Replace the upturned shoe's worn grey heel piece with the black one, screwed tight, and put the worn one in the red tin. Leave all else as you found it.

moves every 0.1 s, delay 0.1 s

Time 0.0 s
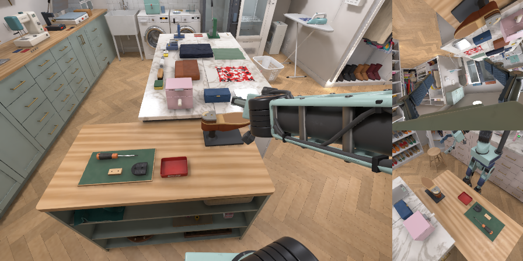C543 R555579368530550581406502534138e549501236

hold
R500497500
R500491500e500491500
R500484500e500482501
R500483500e500480502
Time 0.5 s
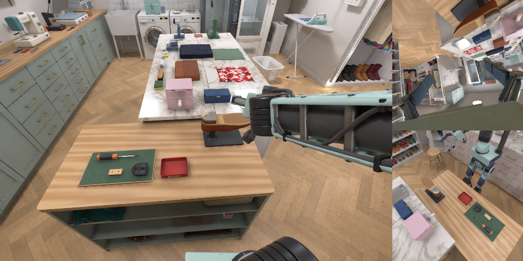C543 R555579368530550581406502534138e549503236

R500488500e500486501
hold
hold
hold
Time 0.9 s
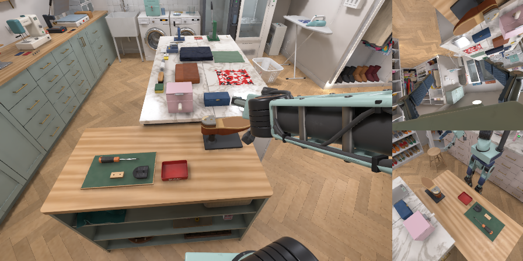C543 R555580368530550581406502534138e549501236

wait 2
B500501500
B500503500
B500506501
B501508501
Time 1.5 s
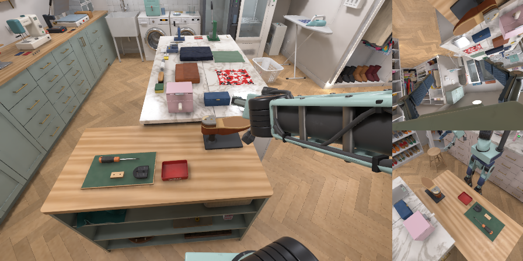C543 R555579368530550581406502534138e549501236

B501511501
B501514501
B501516502
B502519502
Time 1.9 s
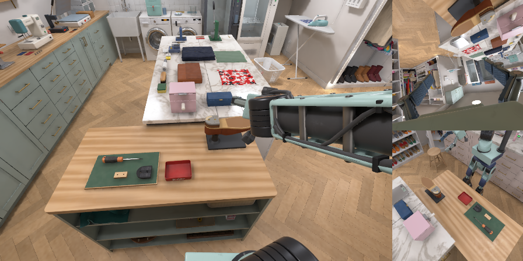C543 R555579368530550581406502534138e549501236

B502521502
B502523502
B502525502
B502527503
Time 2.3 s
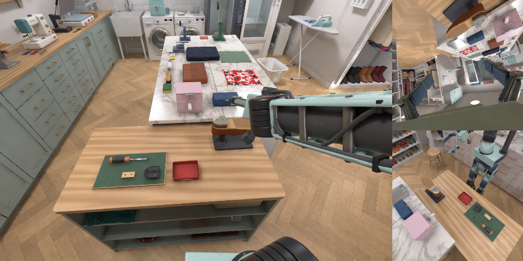C543 R555579368530550581406502534138e549501236

B502530503
B502532503
B502532503
B502533503
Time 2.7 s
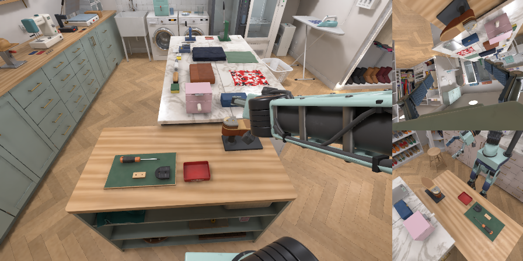C543 R555579368530550581406502534138e549501236

B503535504
B503536504
B503537504
B503538503
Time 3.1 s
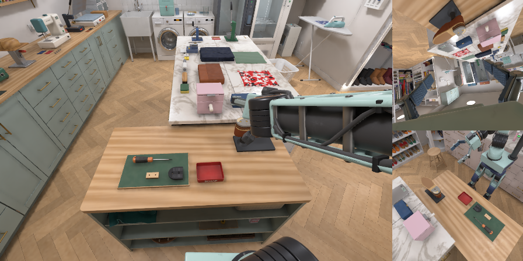C543 R555579368530550581406502534138e549501236

B503539503
B503539504
B503540504
B502539504
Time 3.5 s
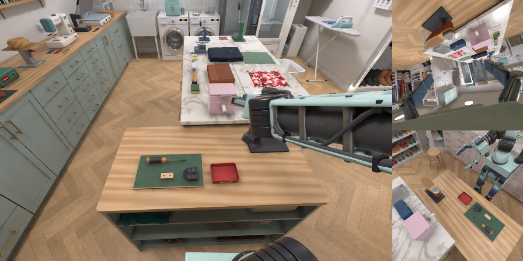C543 R555579368530550581406502534138e549501236

B502540504
B503539504
B503539504
B503539504
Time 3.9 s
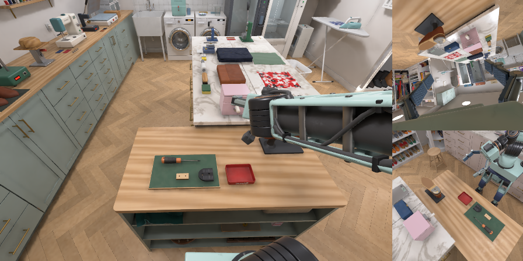C543 R555579368530550581406502534138e549501236

B503538504
B503537503
B503534503
B502533503
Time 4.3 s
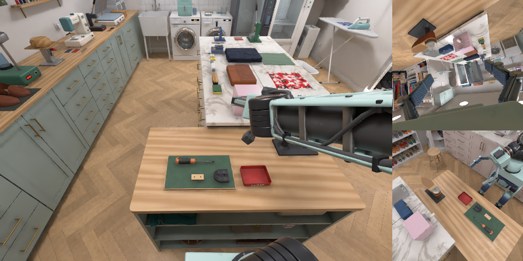C543 R555579368530550581406502534138e550501236

B502532503
B502531503
B502528503
B502526503
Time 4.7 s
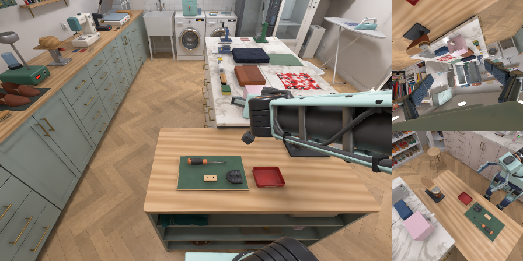C543 R555579368530550581406502534138e550501236

B502525503
B502523502
B502520502
B501517502
